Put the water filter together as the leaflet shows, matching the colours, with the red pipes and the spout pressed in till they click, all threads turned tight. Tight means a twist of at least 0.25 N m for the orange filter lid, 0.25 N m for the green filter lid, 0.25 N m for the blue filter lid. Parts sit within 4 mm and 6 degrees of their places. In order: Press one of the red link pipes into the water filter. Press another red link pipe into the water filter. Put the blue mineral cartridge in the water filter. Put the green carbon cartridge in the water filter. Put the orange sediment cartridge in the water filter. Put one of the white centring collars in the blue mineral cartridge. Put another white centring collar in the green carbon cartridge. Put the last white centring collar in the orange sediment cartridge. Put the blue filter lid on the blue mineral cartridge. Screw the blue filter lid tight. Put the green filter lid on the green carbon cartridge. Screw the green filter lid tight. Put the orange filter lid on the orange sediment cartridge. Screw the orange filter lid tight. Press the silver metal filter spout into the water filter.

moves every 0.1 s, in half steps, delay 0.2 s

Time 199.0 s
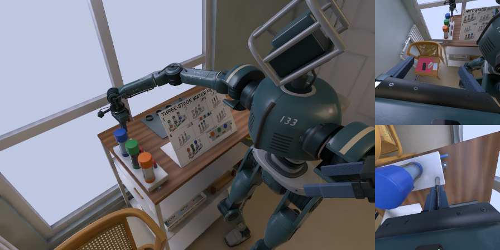C541 R411691470500600501435500576007e483619484 L557594315431560540569538562110e651610282

hold
hold
hold
hold
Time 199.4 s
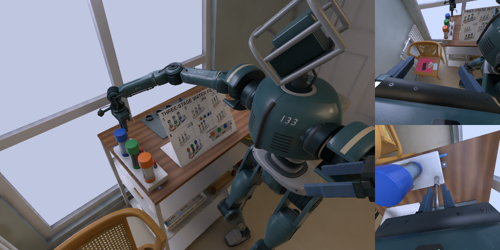C541 R411690471500600501435500576027e483619484 L558594315431560540569538562110e651610282

hold
R502492499
R500478500
R500460500
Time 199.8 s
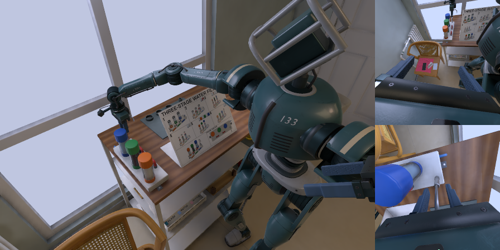C541 R411690471500600501435500576040e483619484 L558594315431560540569538562110e651610282

R500446500
R500432500
R500422500
R502414499
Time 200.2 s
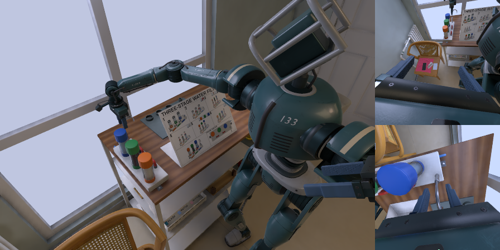C541 R411681471500600501435499576040e484616486 L558594315431560540569538562110e651610282

R508410497
R517408497
R526408496e512470516
R536412494e514470519
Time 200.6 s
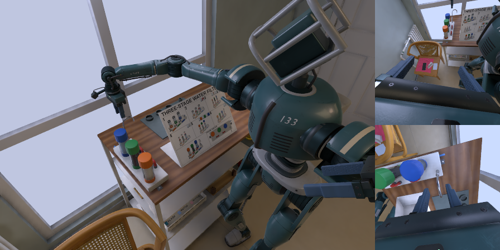C541 R412662470500600501435499576040e485611487 L558594315431560540569538562110e651610282

R544418491
R555428489502500499540
R564440489502500499540
R563454487499500498540
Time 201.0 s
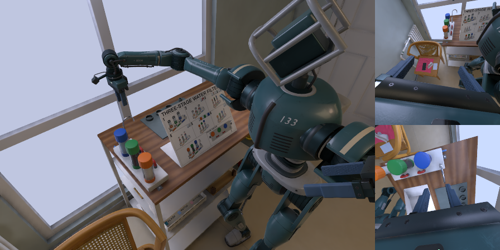C541 R419644469500600501436499576040e489606492 L558594315431560540569538562110e651611282

R552470489499500498540
R535484492499500498540
R517496497499500498539
R504500500
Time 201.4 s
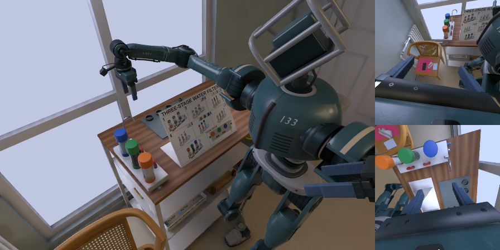C541 R431635466500600501436499576075e494606498 L558594315431560540569538562110e651611282

hold
hold
hold
hold
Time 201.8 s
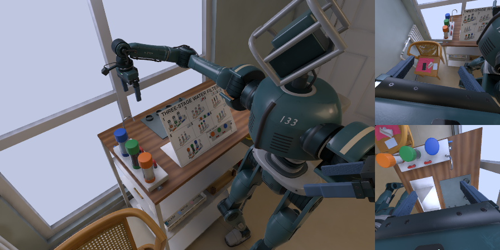C541 R432635466500600501436500577110e495606499 L558594315431560540569538562110e651611282

hold
hold
hold
hold
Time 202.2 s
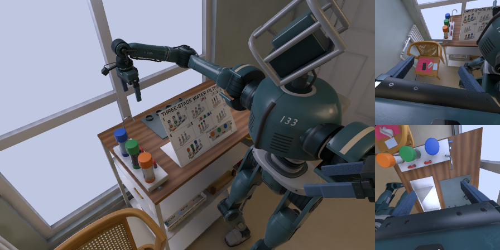C541 R432635466501600501436500576110e495606499 L558594315431560540569538562110e651611282

hold
hold
hold
hold
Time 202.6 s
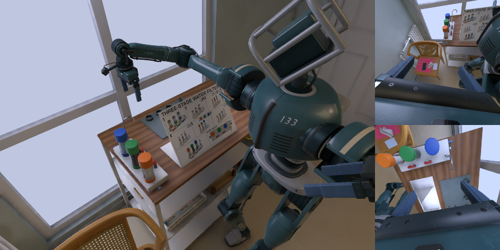C541 R432635466501600501436500576110e495606499 L558594315431560540569538562110e651611282

done
